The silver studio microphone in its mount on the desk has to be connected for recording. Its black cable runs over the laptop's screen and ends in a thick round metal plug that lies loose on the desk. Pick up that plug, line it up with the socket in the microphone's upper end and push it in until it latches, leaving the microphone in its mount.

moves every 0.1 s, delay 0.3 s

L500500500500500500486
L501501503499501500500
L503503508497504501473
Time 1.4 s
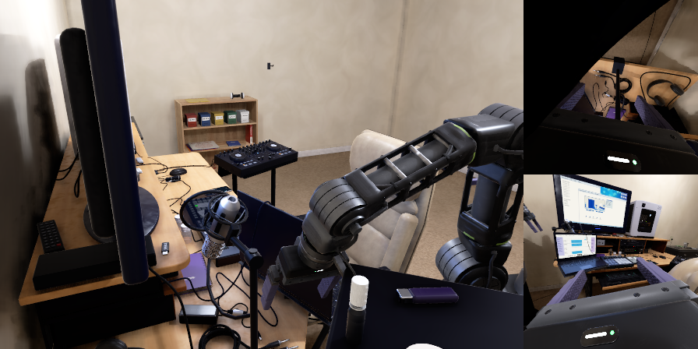C520 R684609567400507499497468595110e772600486 L516616399483590540406496467110e604535402

R499499499 L506506517493508503500
L510510527489512504468
L513513535486515505500
L514515540484518507483
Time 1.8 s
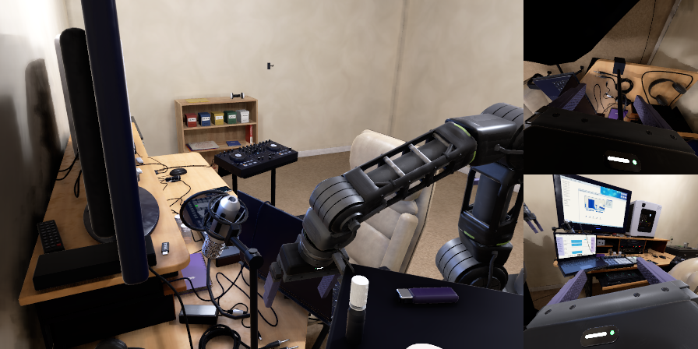C520 R684609567400507499497468595110e772600486 L517617401483591537404494472101e605535402

L511516539485520508500
L506516535489521508496
L499517530493523509500
L493518525497524510497
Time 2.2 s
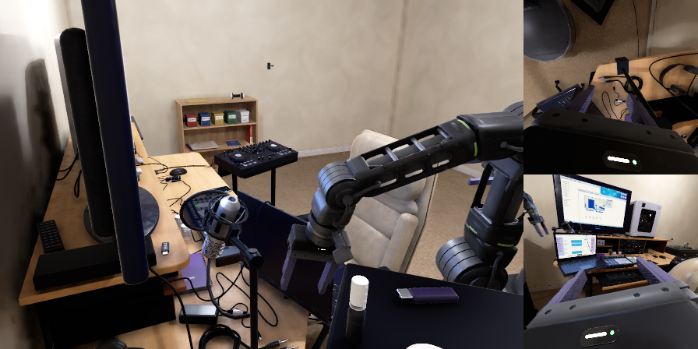C520 R684609567400507499497468595110e772600486 L523623418481596521402481499071e616535404

L489519521500525510500
L488519519502526509497
L487519518503526509500
L487519518503526510497
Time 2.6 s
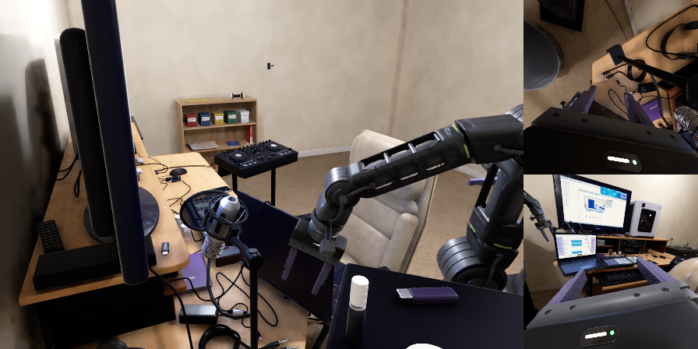C520 R684609567400507499497468595110e772600486 L522631431474595520412469535064e617535402

L488519518502525510500
L488520518502525510500
L486521518500525510500
L483524519497524511500
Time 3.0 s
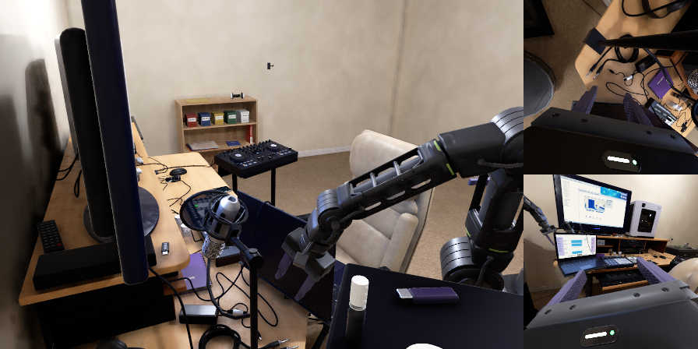C520 R684609567400507499497468595110e772600486 L517640439472590534438456565058e607536396

L479528521494522512500
L475531522490520513496
L471534523487518514500
L469536524485516515500
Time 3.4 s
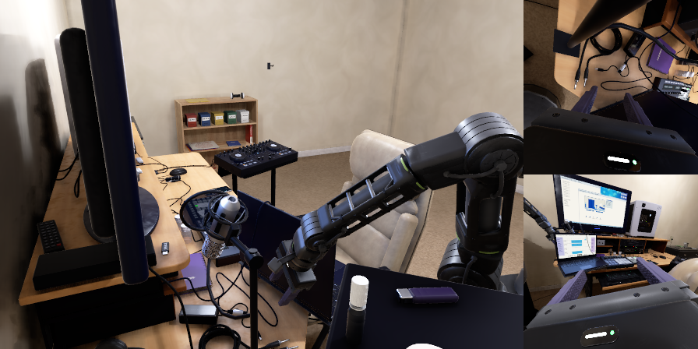C520 R684609567400507499497468595110e772600486 L510650448473586542474451583058e593538395

L471534523485515514500
L475529520487513513500
L480522514490510510500
L486514509494506507500
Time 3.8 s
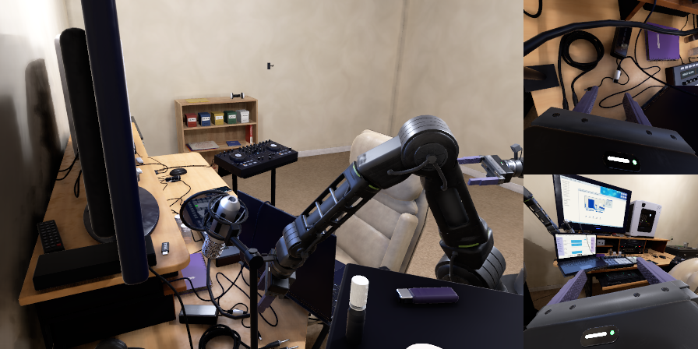C520 R684609567400507499497468595110e772600486 L498665459465588533508468594054e575542412

L492507505497503504500
hold
hold
hold
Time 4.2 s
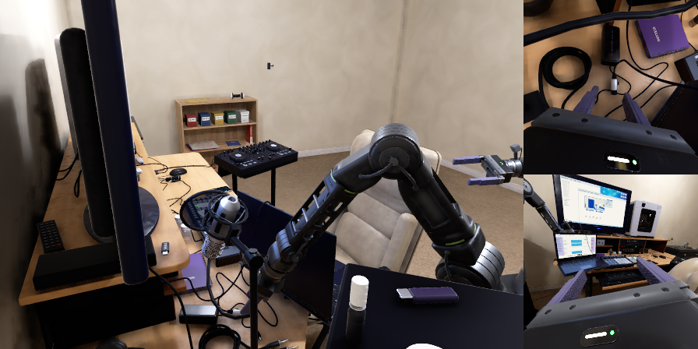C520 R684609567400507499497468595110e772600486 L490674465458587526524483595054e566548424

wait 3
L500499498
hold
hold
L500501500500500500491
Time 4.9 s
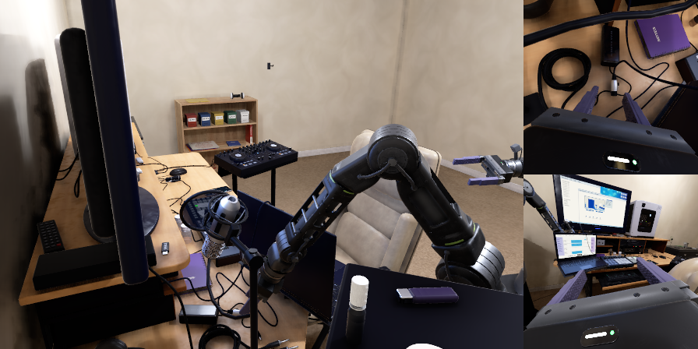C520 R684609567400507499497468595110e772600486 L490674465458587526525483595054e565549425

L497504502499500499500
L493508505497500497486
L489513510495500495500
L487516512494499495485
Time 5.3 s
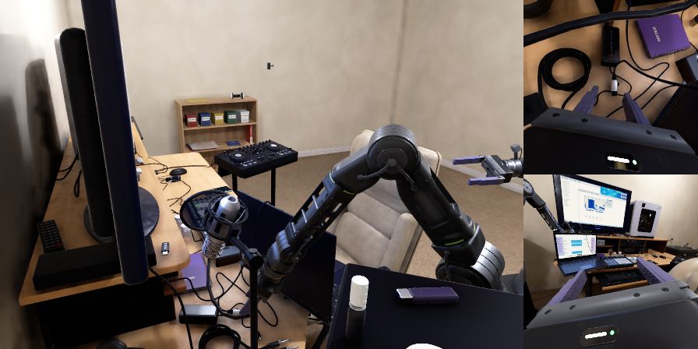C520 R684609567400507499497468595110e772600486 L490675465458587526524484596054e565549425

L489516509495499497500
L492514505497500498500
L494513503
L494513502499500500500
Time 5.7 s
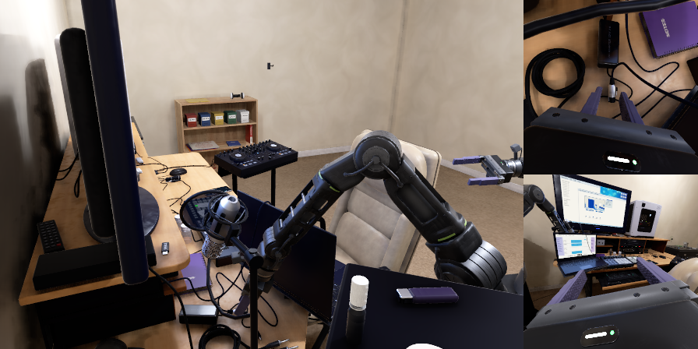C520 R684610567400507499497468595110e772600486 L485681470464591519523489597039e563554438

L496510502
L498507502
L498503500
L499500499500500499500
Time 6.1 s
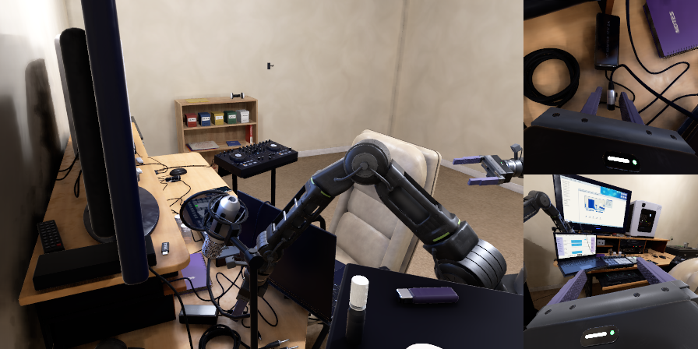C520 R684609567400507499497468595110e772600486 L482687472465592516523492597039e560560445

hold
L501500499500500500461
L501500499
hold
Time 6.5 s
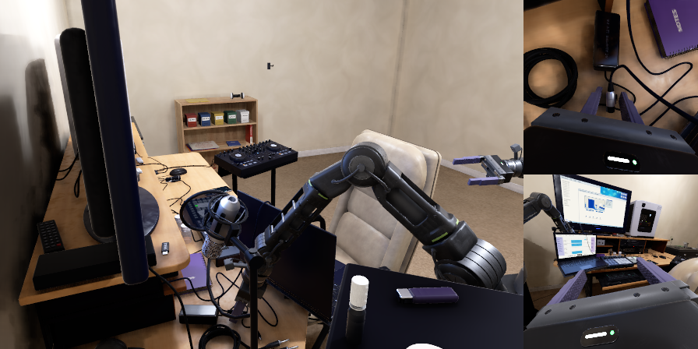C520 R684609567400507499497468595110e772600486 L481688472466593516523492597039e559562446

hold
hold
hold
hold
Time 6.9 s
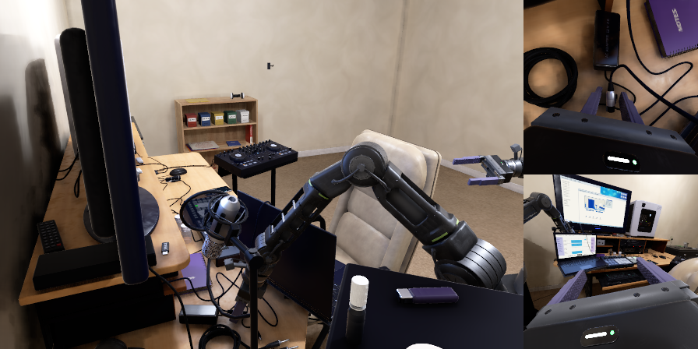C520 R684609567400507499497468595110e772600486 L481688472465592516523492597036e559562446

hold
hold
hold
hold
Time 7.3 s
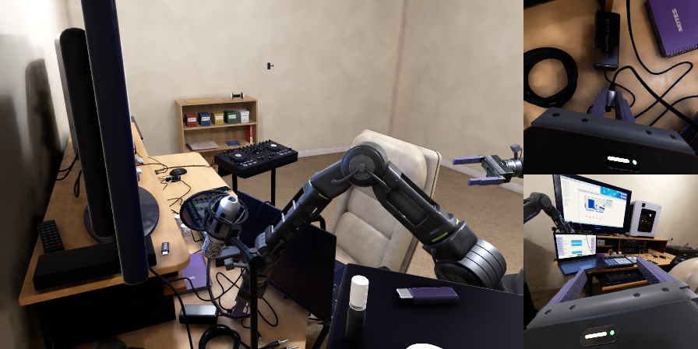C520 R684609567400507499497468595110e772600486 L481689472465592516523492597019e559562446

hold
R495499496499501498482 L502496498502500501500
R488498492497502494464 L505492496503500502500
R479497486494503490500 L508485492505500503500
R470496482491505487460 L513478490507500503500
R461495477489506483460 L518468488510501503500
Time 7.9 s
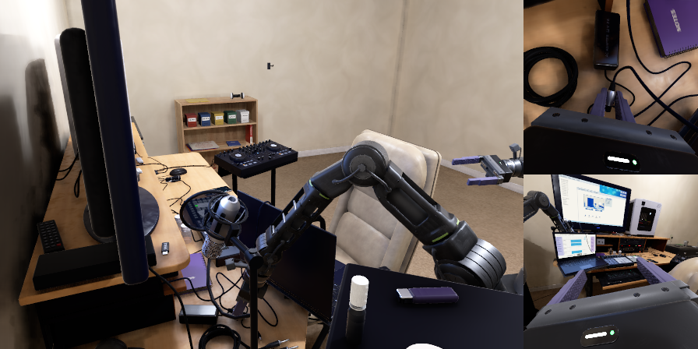C520 R682609566400509500497470595110e772599485 L482688472464592518523490597019e559561444

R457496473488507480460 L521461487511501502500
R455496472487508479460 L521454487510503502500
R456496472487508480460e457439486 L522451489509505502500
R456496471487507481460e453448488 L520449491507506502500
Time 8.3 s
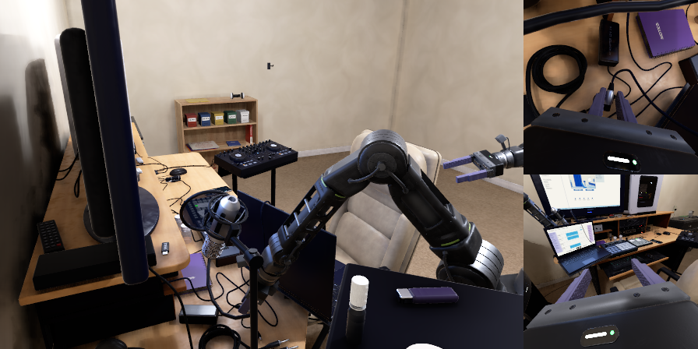C520 R667608558405532504499485599084e769581480 L489676467460587528524480595023e562552427

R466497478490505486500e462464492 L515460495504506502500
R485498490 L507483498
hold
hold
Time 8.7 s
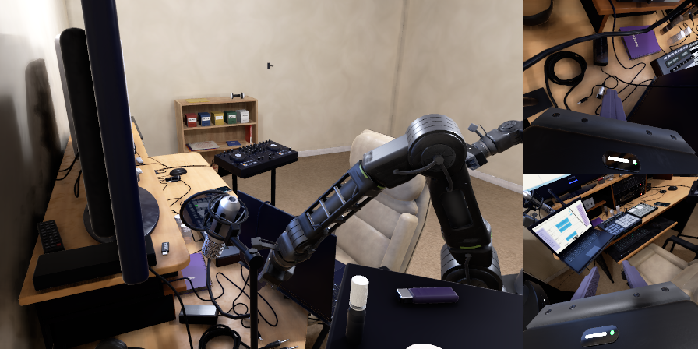C520 R648606546419559505508503600048e751553474 L497655463459581541531470590000e578541409

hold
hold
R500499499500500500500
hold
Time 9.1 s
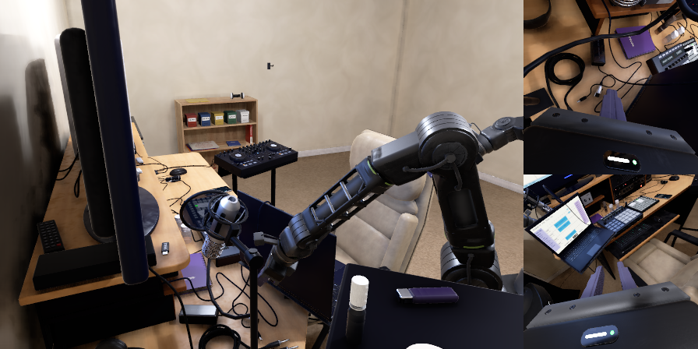C520 R646606545421561504509505599031e746550473 L498653463460581542533470590000e581540407

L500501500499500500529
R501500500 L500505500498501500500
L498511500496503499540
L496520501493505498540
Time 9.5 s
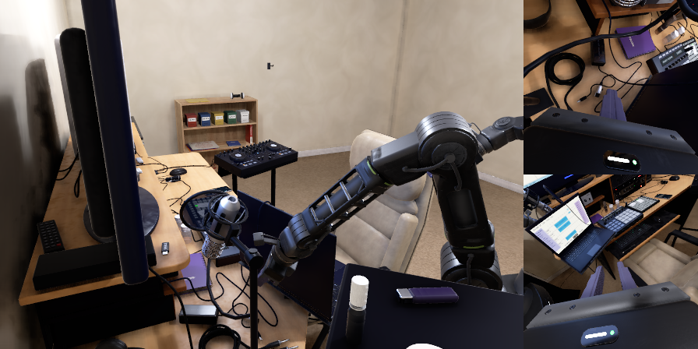C520 R646606545421561504509505599031e746550473 L498653463460581542533470590000e581540407

L496527502491506497540
L495533504489507497538
L494534503488507497500
L495531503489506497500
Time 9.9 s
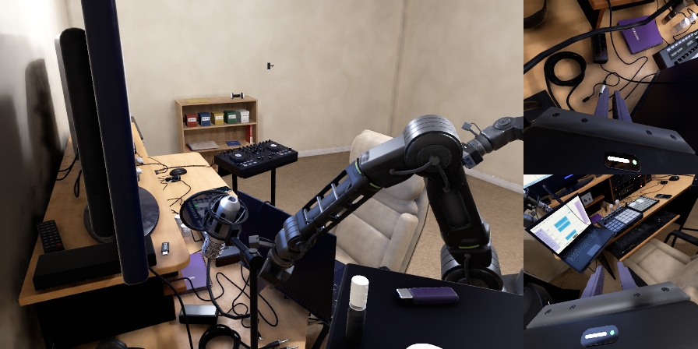C520 R646606545421561504509505599031e746550473 L497660463464586537537477590015e576542410

L496524502492505498500
L497516501495503499500
L498509500497502499500
L500503500
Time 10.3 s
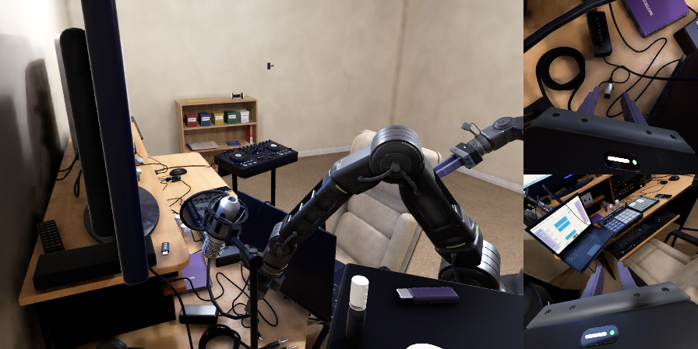C520 R646606545421561504510505599031e746550473 L495674465472592526546489588048e565548419

L501500499
hold
hold
hold
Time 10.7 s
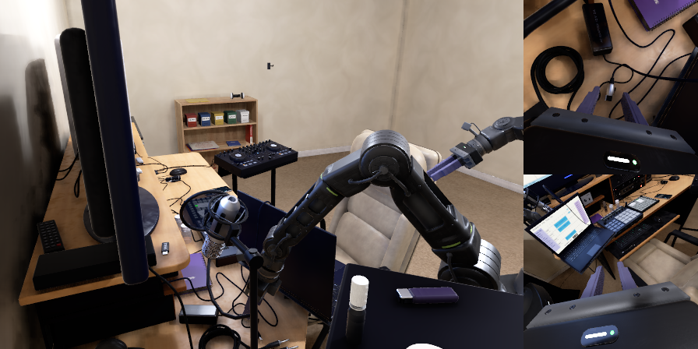C520 R646606545421561504509505599031e746550473 L494678465474594523548492587048e562551423

hold
L501499500
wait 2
L499505501499499500491
L496511503498499500500
L494515505
L494516505499499500500
L495515504
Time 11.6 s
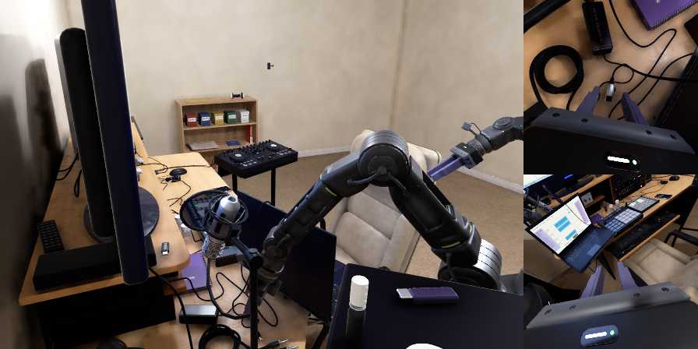C520 R646606545421561504509505599031e746550473 L493680466474594522547493588048e561552424

L496513503
L498511501
L498507501
L499506501500500500461
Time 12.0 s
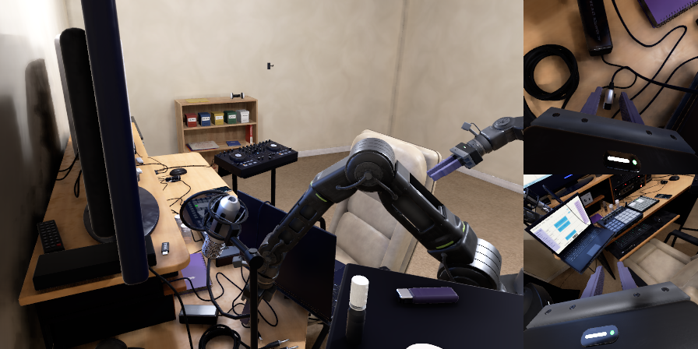C520 R646606545421561504509505599031e746550473 L491687468474594520546494588039e557557429

L499505501
L501505504501501500500
hold
hold
